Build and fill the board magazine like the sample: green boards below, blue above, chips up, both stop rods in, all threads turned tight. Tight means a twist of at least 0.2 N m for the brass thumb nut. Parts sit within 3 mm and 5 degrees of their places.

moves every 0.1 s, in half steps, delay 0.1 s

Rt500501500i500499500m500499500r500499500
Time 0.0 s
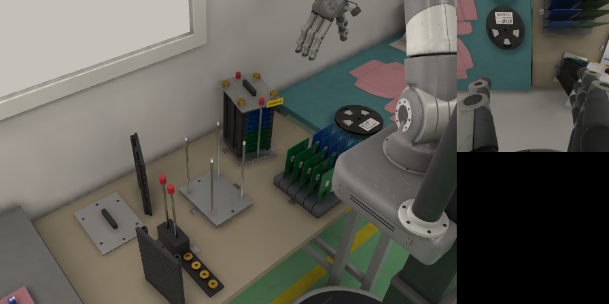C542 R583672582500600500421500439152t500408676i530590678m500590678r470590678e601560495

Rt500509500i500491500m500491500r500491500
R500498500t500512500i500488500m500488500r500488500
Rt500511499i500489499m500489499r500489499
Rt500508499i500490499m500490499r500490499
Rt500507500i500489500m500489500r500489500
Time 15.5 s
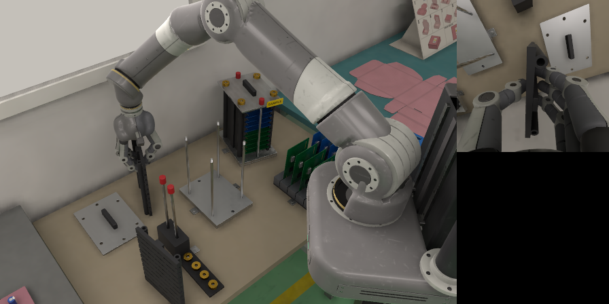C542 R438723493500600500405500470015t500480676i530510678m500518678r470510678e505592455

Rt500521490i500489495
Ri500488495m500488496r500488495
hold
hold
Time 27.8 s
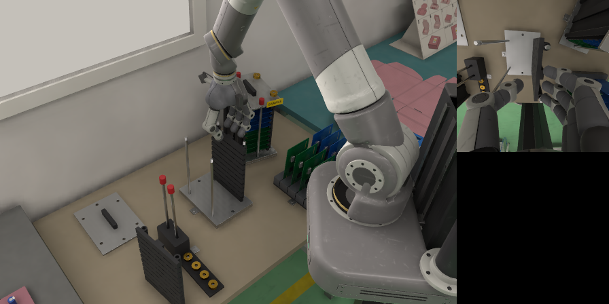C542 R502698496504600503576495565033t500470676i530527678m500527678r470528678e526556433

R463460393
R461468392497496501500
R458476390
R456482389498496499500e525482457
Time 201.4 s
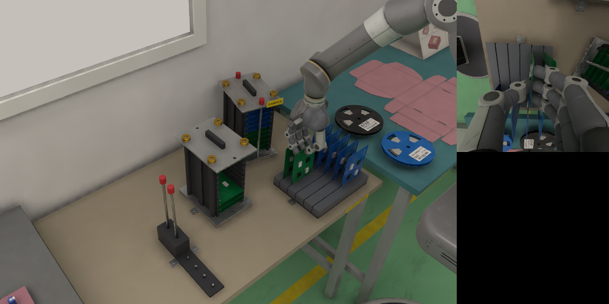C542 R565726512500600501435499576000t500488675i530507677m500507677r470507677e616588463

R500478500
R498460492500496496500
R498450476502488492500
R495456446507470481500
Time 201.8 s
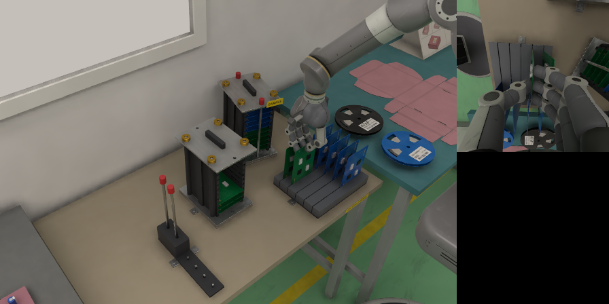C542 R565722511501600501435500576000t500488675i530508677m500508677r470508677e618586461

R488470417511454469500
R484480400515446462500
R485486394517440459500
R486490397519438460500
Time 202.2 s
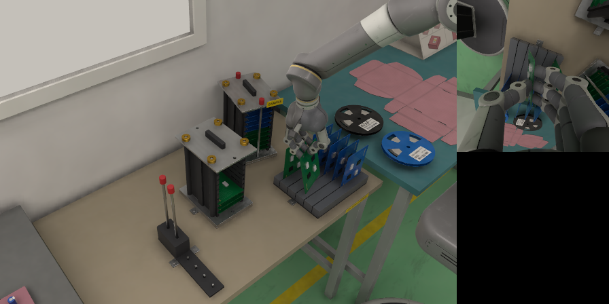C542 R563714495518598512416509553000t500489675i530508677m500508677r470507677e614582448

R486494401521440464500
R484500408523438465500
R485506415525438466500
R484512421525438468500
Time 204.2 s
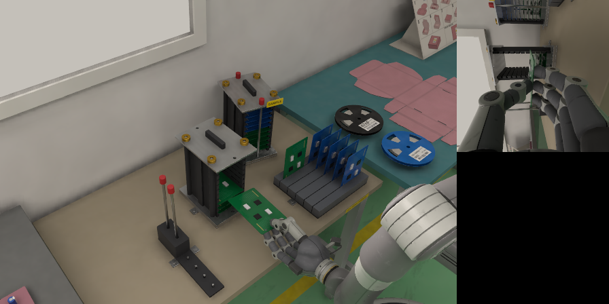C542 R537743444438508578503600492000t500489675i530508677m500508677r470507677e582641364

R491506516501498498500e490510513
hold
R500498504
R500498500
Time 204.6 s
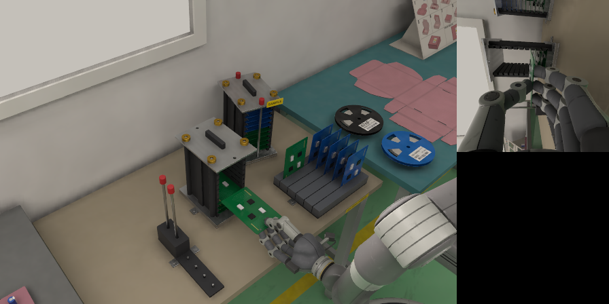C542 R534745447435507576505600495000t500489675i530508677m500508677r470508677e580645365

hold
hold
R498500503502500501500
R496500507503502502500
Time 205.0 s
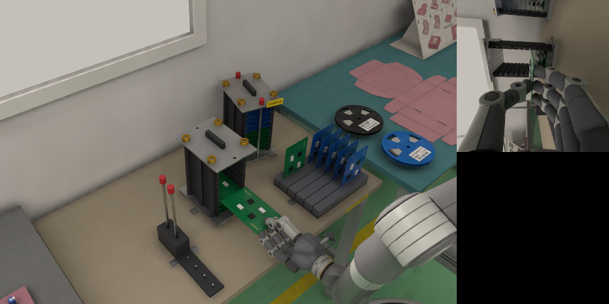C542 R534744447435507576505600495000t500489675i530508677m500508677r470508677e580645365

R495500509
R495500509
R492500509t500518491r500491496
R492500509
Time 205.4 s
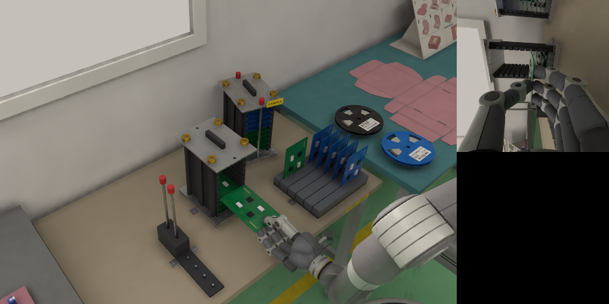C542 R533744449436506577504600496000t500489675i530508677m500508677r470508677e580647366

R492500509
R495500509
hold
hold
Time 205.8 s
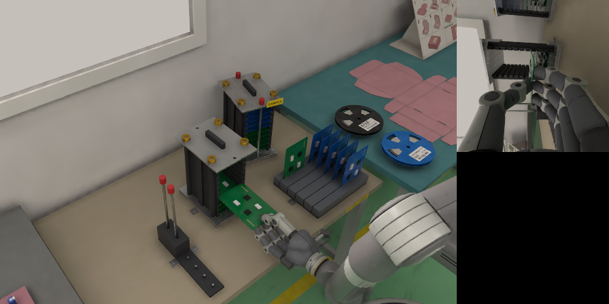C542 R532744451436505577504600496000t500489675i530508677m500508677r470508677e579647367

R500498500
hold
R499500502
R495500509
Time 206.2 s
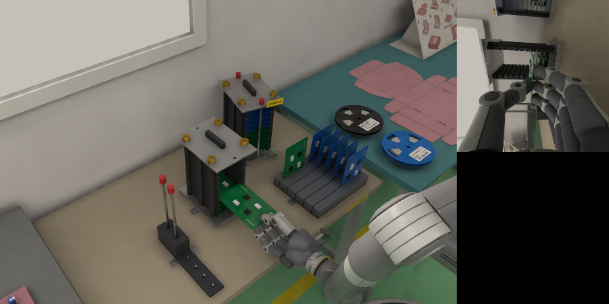C542 R531744451436506577504600496000t500489675i530508677m500508677r470508677e579647367

R487500518
R475500532
R463498543
R458500552
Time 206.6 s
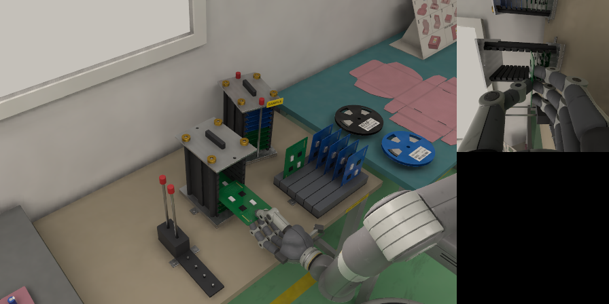C542 R527744456436505577504600496000t500489675i530508677m500508677r470508677e577648369

R455500553
R461498547
R468498539
R480500526
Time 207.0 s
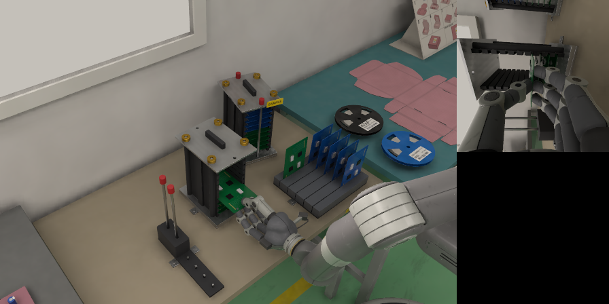C542 R518744467436505577504600496000t500489675i530508677m500508677r470508677e573649376

R489500515t500514494i500492497m500492497r500493497
Rt500505498i500497499m500497499r500498499
Rt500499500i500501500m500501500r500501500
Rt500498500i500502500m500502500r500502500
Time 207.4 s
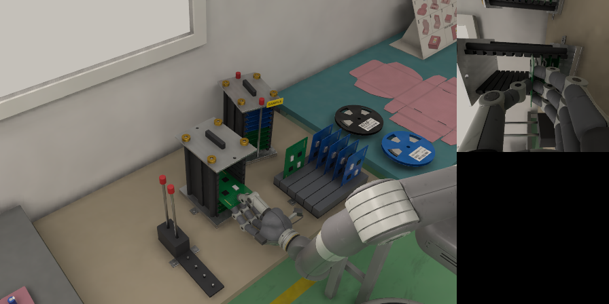C542 R516745470436505577504600496000t500487675i530509677m500509677r470509677e571650379

Rt500497500i500503500m500503500r500503500
Rt500496500i500504500m500504500r500504500
Rt500493500i500507500m500508500r500508500
Ri500507500
Ri500505501r500505501
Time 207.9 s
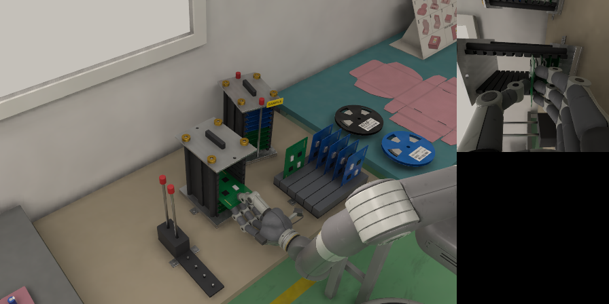C542 R516744470436505577504600496007t500483675i530513677m500513677r470513677e572650379

Rm500503501r500503501
hold
Ri500501500
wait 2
R508500491
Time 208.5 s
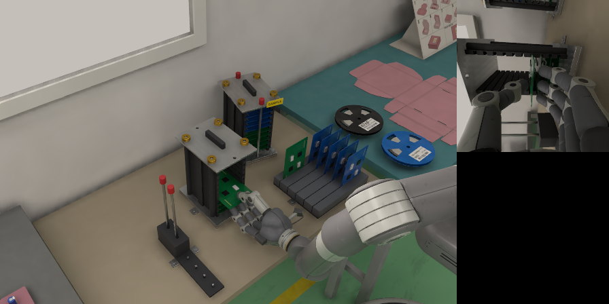C542 R516745470436505577504600496016t500479675i530519678m500519678r470519678e572650379

R518498481
R522494474
R520490477
R513482486e507478492
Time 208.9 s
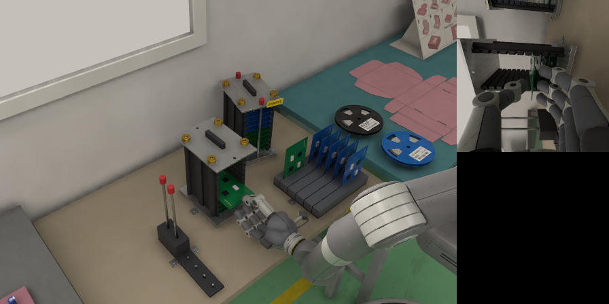C542 R519744465436506577504600496016t500479675i530519678m500519678r470519678e573649376

R503476495e503472502
R493482508
R483492520
R474498529
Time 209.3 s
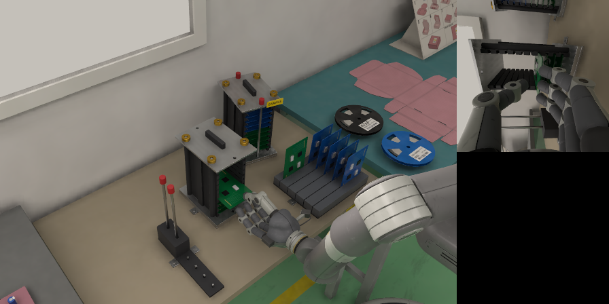C542 R519740465436506577504600496016t500479675i530519678m500519678r470519678e574645376

R472500532
R474498533
R477500528
R483500520
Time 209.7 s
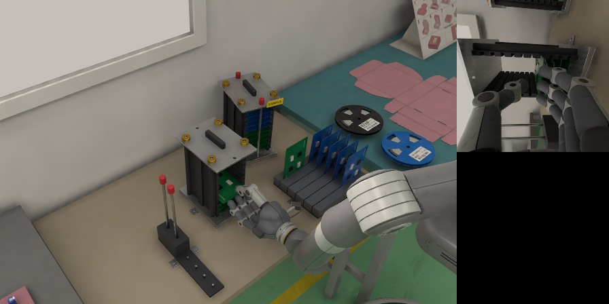C542 R513740472436505577504600496016t500479675i530519678m500519678r470519678e571646381

R489500515
R495500509
R497500505
hold
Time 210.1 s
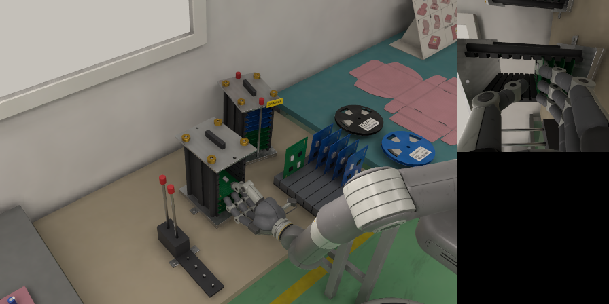C542 R511740475436505577504600496016t500479675i530519678m500519678r470519678e570646383

hold
hold
R511496490
R521494475
R536490466496506502500
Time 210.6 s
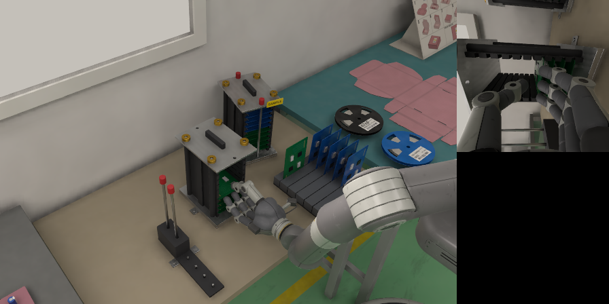C542 R512740474436506577504600496016t500479675i530519678m500519678r470519678e571646383

R546486469489514507500t500503500i500497500m500497500r500497500
R548476489478532515500t500504499i500498499m500497499r500498499
R546468513469546521500t500502501i500497500m500498500r500498500
R546466529465554524500t500505498i500497499m500497499r500497499
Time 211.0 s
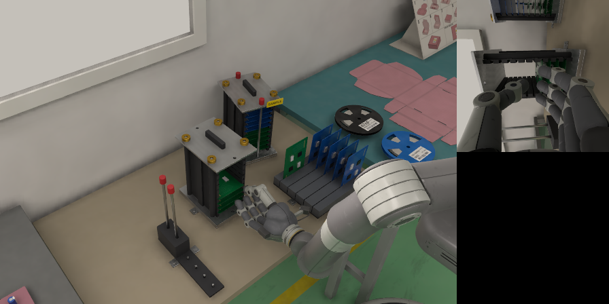C542 R521736469445509583497599487013t500481675i530517678m500517678r470517678e573637381

R545466533464558525500t500500501i500499500m500499500r500499500
R543464534463560527500
R541466538465560528500
R540468539468562527500
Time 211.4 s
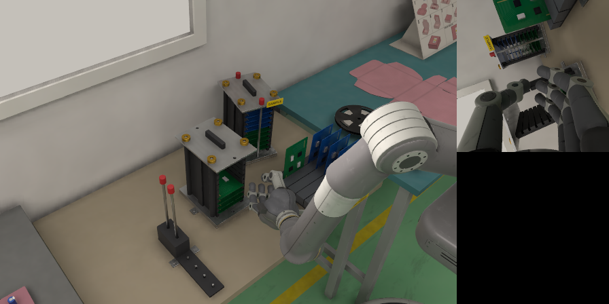C542 R532729476480526594469590469010t500482676i530516677m500516678r470515678e576618397

R537472540469562528500
R534472541469562528500
R534472545471562529500e526458590
R531474546473562531500e529464589
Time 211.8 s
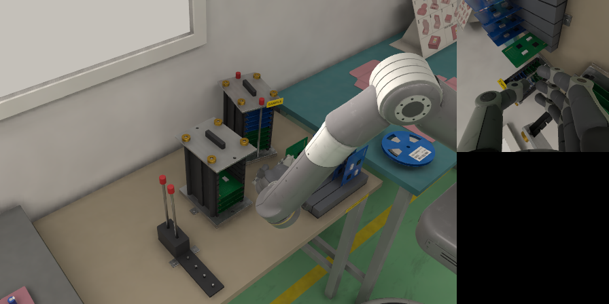C542 R541723484514547587437572471010t500482676i530516677m500516678r470515678e581606414

R531478546475562532500
R531480546475562534500
R530480548477562535500
R527482548477560535500
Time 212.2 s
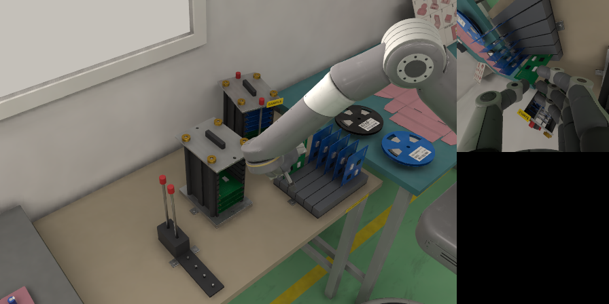C542 R548719493536568564413550495010t500482676i530516677m500516678r470515678e588598432

R526484550476560537500
R526486550478558538500
R526488550479556541500
R525490549479556543500
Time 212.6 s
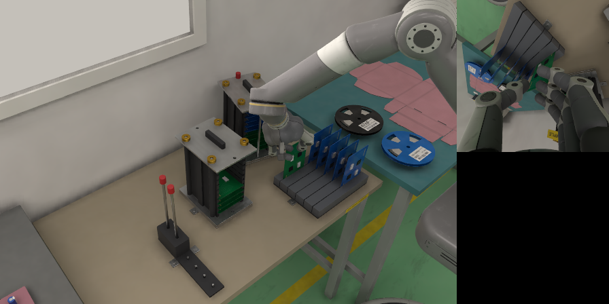C542 R554716502536587534408527530010t500482676i530516677m500516678r470515678e598593447

R525492549479556543500
R523494548479552543500
R522498545480548542500
R516508532487536530500
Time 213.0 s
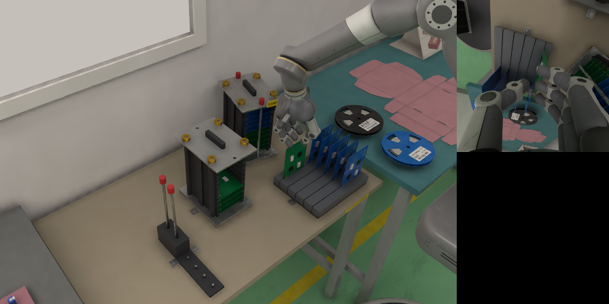C542 R559715512515599509423506564010t500482676i530516677m500516678r470515678e612588459

R509518519492522518500
R503520506
R503516502
hold
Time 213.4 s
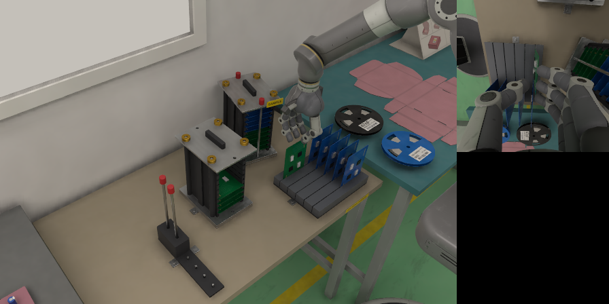C542 R561718517500600500436500577010t500482676i530516677m500516678r470516678e618587465

R500502500
hold
hold
R494512506
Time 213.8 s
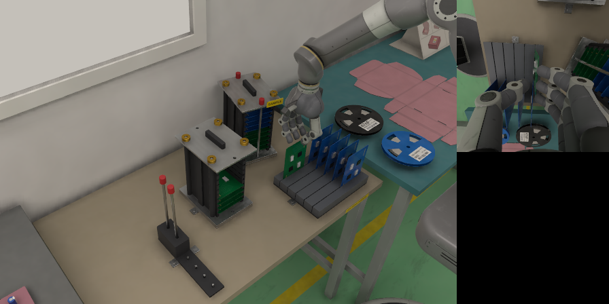C542 R561719517500600500436500577010t500482676i530516677m500516678r470516678e618588465

R490524513
R491528511
R497524505501502503500
R500520500
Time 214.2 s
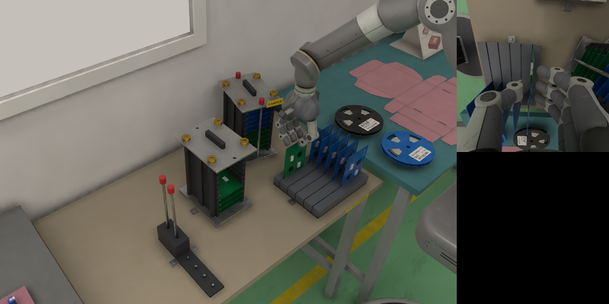C542 R559724519500600500436500577010t500482676i530516677m500516678r470516678e616591468

R501516498500500500500
R500510500
R500506500
hold
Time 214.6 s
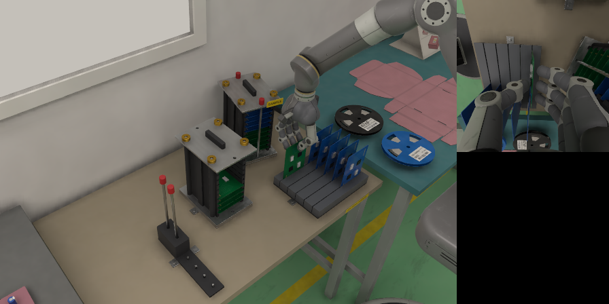C542 R559727519500600500436500577010t500482676i530516677m500516678r470516678e614592469

hold
Rt500505500i500497501m500496501r500497501
Rt500506500i500496501r500496501
Rt500506500i500496500m500495500r500495500
Rt500506500i500494500m500493500r500494500
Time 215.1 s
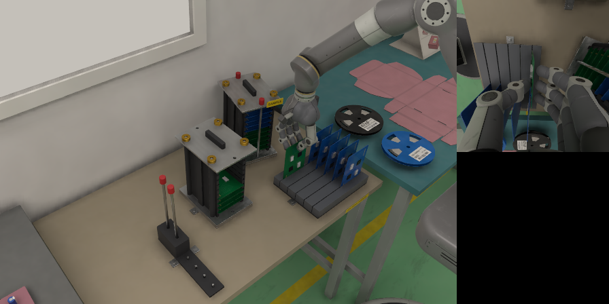C542 R559727519500600500436500577005t500485676i530514678m500513679r470514678e614592469

Rt500502500i500494500r500494500
Rt500503498i500499499m500499499r500499499
Rt500511495i500497498m500495497r500496498
Rt500519490i500493496m500492495r500492496
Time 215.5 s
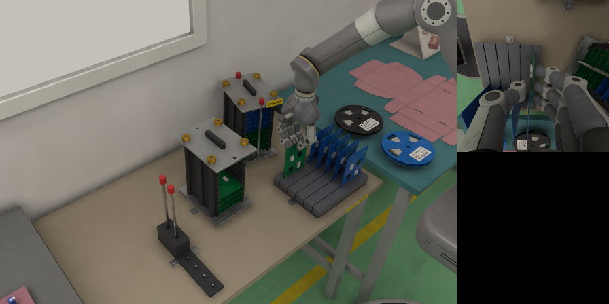C542 R559727519500600500436500577000t500487676i530509678m500509679r470509678e614592469

Rt500523488i500490495m500489494r500489495
R500498500t500521489m500489495
R500486500t500521489i500490496m500488495r500489495
R500470500
R501456491502496497500
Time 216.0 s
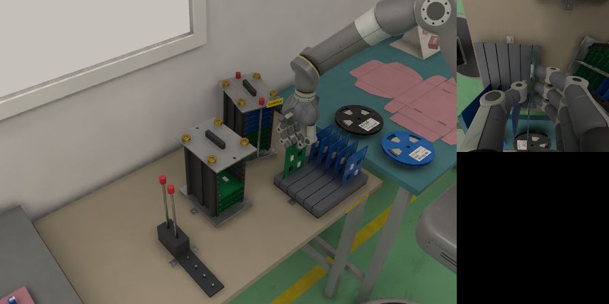C542 R559726519500600500436500577000t500490675i530509677m500509678r470509678e615592468

R500450477507488492500
R496456444515472483500
R495468414522458471500
R493476396526452464500
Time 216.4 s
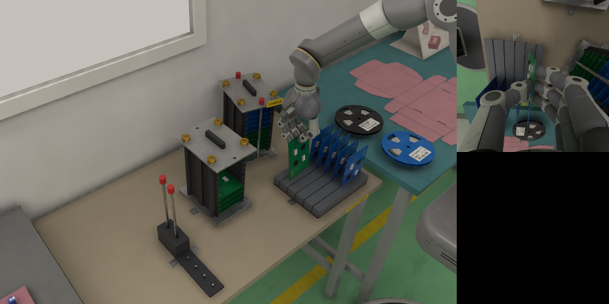C542 R559716513506600506428500569000t500490675i530509677m500509678r470509678e616586460

R495480393528448463500
R495484393529446462500
R494488395529446462500
R491494400529444462500
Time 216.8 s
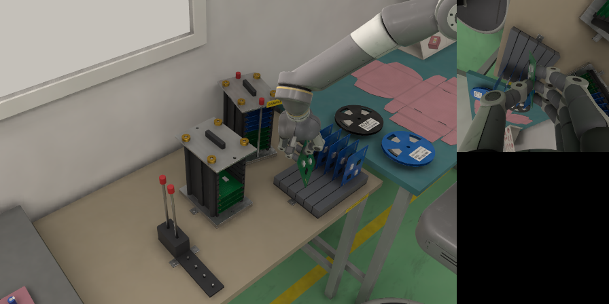C542 R559711491524592532408510538000t500490675i530509677m500509678r470509678e610582440

R491498404531444463500
R491502412533444464500
R490508418533444464500
R489512424533446464500
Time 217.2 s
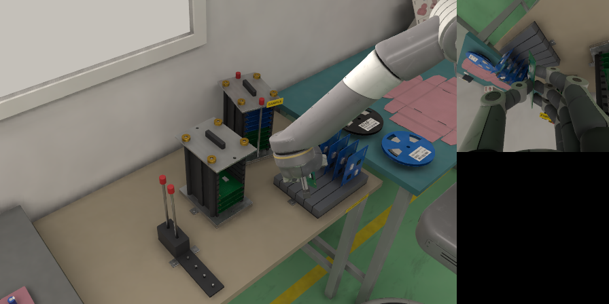C542 R557710471526573563405532502000t500490675i530509677m500509678r470509678e602584423

R486516429533446464500
R485522438533446464500
R485528447534446466500
R483532453534446466500
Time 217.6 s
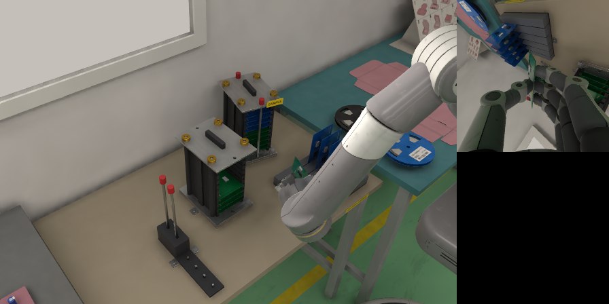C542 R553713456511549587423560477000t500490675i530509677m500509678r470509678e593593405

R482536459535446465500
R478540466535446465500
R476546474535446465500
R474552485535446465500
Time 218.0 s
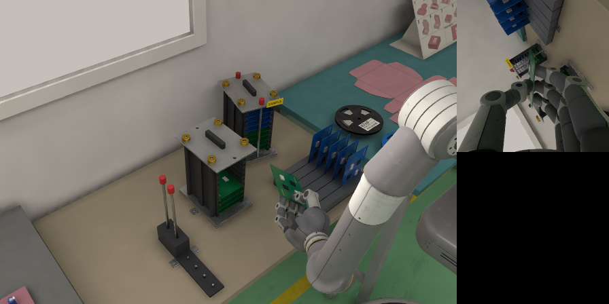C542 R548720447483525595454584470000t500490675i530509677m500509678r470509678e586608386

R474558494536448466500
R472560500535450467500
R470556503533452468500e490594450
R473542510524464475500e491570472
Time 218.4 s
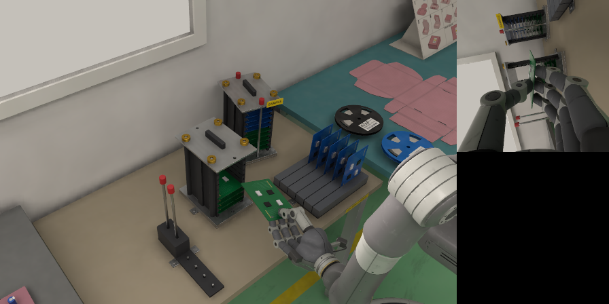C542 R541732444450509586489598484000t500490675i530509677m500509678r470509678e583629369

R478528517514480485500e493544489
R483514518504492493500
R489506515
R495500509
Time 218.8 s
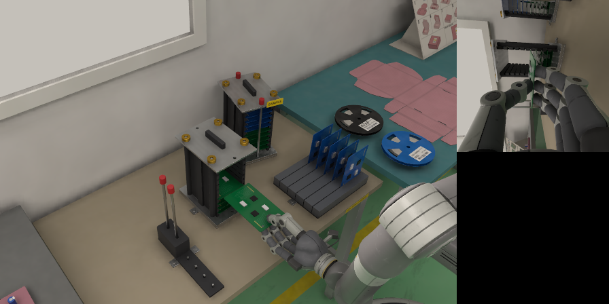C542 R535739446436506577504600496000t500490675i530509677m500509678r470509678e581640366

hold
hold
hold
R497500505499498497500
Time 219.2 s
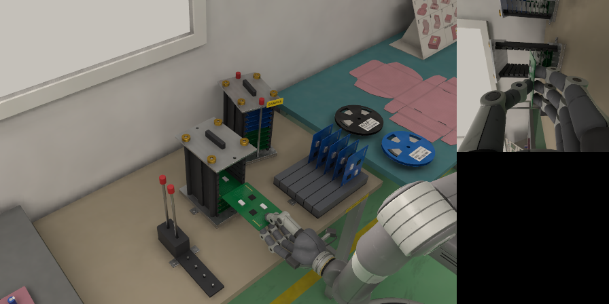C542 R534739447436507577504600495000t500490675i530509677m500509678r470509678e581640367

R495498509
R494498510
R494498510
R495498509
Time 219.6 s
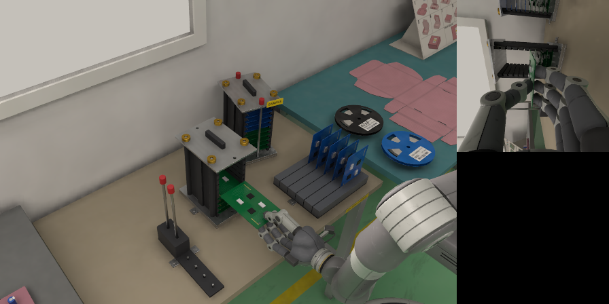C542 R533739449436508576506600495000t500490675i530509677m500509678r470509678e580639368

R493500508
R492500509
R493500508
R497500505
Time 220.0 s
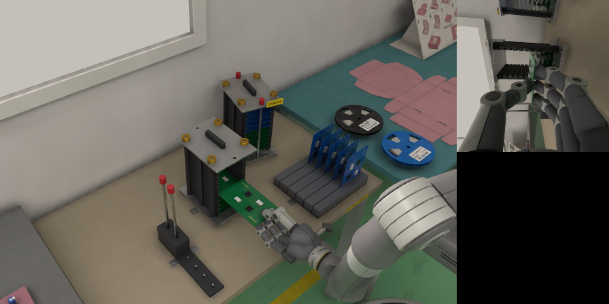C542 R532739451436508576506600495000t500490675i530509677m500509678r470509678e579639369

Rt500520490r500488495
hold
hold
R493498508
R484498519
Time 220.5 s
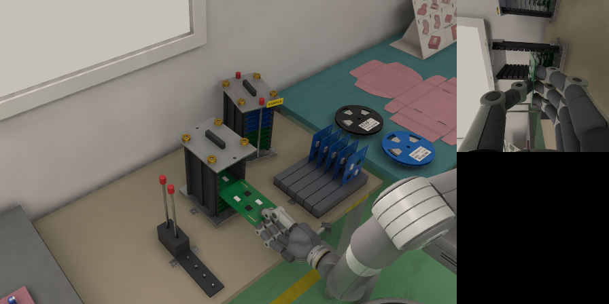C542 R531739451436508576506600495000t500490675i530509678m500509678r470508677e579640369

R475500532
R466500543
R457500549
R454500554
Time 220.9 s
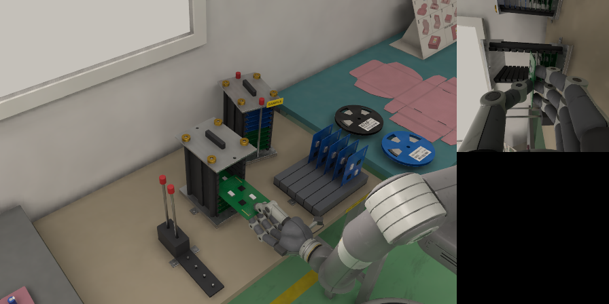C542 R526739458436508576506600495000t500490675i530509678m500509678r470508677e577641373

R460500548
R469498537
R481498524
R490500513498500499500t500515493i500492496m500491496r500491496
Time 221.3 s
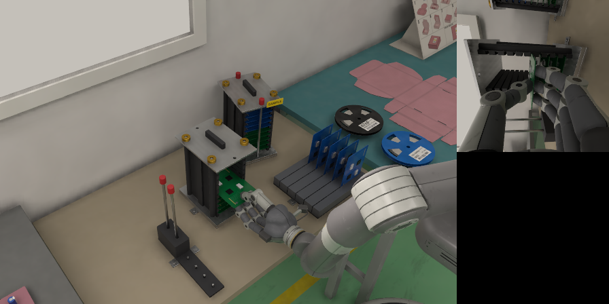C542 R517739468436508576506600495000t500490675i530509678m500509678r470508677e573642380

R496500507t500505498i500497499m500497499r500497499
Rt500499500i500501500m500501500r500501500
Rt500498500i500502500m500502500r500502500
Rt500497500i500503500m500503500r500503500
